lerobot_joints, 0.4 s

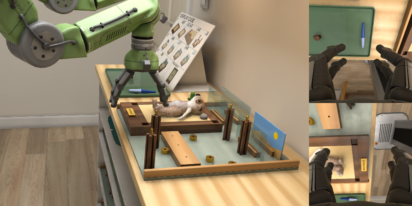R joints -28 -29 53 85 126 139 -25, 363 -50 100, 0 0 -100, -100 1 0, 126, tips 18 -74 147, 18 74 147, -18 74 147, -18 -74 147. L joints 16 -29 80 57 127 140 -160, 439 300 161, -1 -1 -100, 0 -100 1, 65, tips 19 41 147, 18 -40 147, -18 -40 147, -18 40 147. Torso joints 839. Base. Camera 145 -1015 455, 25 91 -34, 97 -24 7
{"right_j1.pos": -27.6, "right_j2.pos": -29.5, "right_j3.pos": 53.1, "right_j4.pos": 84.8, "right_j5.pos": 126.5, "right_j6.pos": 139.4, "right_j7.pos": -25.2, "right_grip.pos": 100, "right_thumb_x.pos": 18.2, "right_thumb_y.pos": -73.5, "right_thumb_z.pos": 146.7, "right_index_x.pos": 18.4, "right_index_y.pos": 73.8, "right_index_z.pos": 146.8, "right_middle_x.pos": -18.4, "right_middle_y.pos": 73.7, "right_middle_z.pos": 146.7, "right_ring_x.pos": -18.4, "right_ring_y.pos": -73.8, "right_ring_z.pos": 146.6, "left_j1.pos": 16.0, "left_j2.pos": -28.8, "left_j3.pos": 80.1, "left_j4.pos": 57.0, "left_j5.pos": 126.5, "left_j6.pos": 139.6, "left_j7.pos": -159.7, "left_grip.pos": 51, "left_thumb_x.pos": 18.5, "left_thumb_y.pos": 40.5, "left_thumb_z.pos": 146.7, "left_index_x.pos": 18.4, "left_index_y.pos": -40.1, "left_index_z.pos": 146.7, "left_middle_x.pos": -18.4, "left_middle_y.pos": -40.4, "left_middle_z.pos": 146.7, "left_ring_x.pos": -18.4, "left_ring_y.pos": 40.3, "left_ring_z.pos": 146.6, "t1.pos": 839.2, "forward.pos": 0.0, "left.pos": 0.0, "turn_left.pos": 0.0}

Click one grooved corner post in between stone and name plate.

{"right_j1.pos": -24.8, "right_j2.pos": -31.8, "right_j3.pos": 55.7, "right_j4.pos": 85.3, "right_j5.pos": 126.5, "right_j6.pos": 140.3, "right_j7.pos": -31.9, "right_grip.pos": 79, "right_thumb_x.pos": 18.2, "right_thumb_y.pos": -57.5, "right_thumb_z.pos": 146.6, "right_index_x.pos": 18.4, "right_index_y.pos": 57.2, "right_index_z.pos": 146.7, "right_middle_x.pos": -18.4, "right_middle_y.pos": 56.5, "right_middle_z.pos": 146.6, "right_ring_x.pos": -18.4, "right_ring_y.pos": -56.1, "right_ring_z.pos": 146.5, "left_j1.pos": 16.0, "left_j2.pos": -28.8, "left_j3.pos": 80.1, "left_j4.pos": 57.0, "left_j5.pos": 126.5, "left_j6.pos": 139.6, "left_j7.pos": -159.7, "left_grip.pos": 51, "left_thumb_x.pos": 18.5, "left_thumb_y.pos": 40.6, "left_thumb_z.pos": 146.6, "left_index_x.pos": 18.4, "left_index_y.pos": -40.6, "left_index_z.pos": 146.6, "left_middle_x.pos": -18.4, "left_middle_y.pos": -40.8, "left_middle_z.pos": 146.5, "left_ring_x.pos": -18.4, "left_ring_y.pos": 40.2, "left_ring_z.pos": 146.6, "t1.pos": 839.2, "forward.pos": 0.1, "left.pos": 0.2, "turn_left.pos": 0.0}
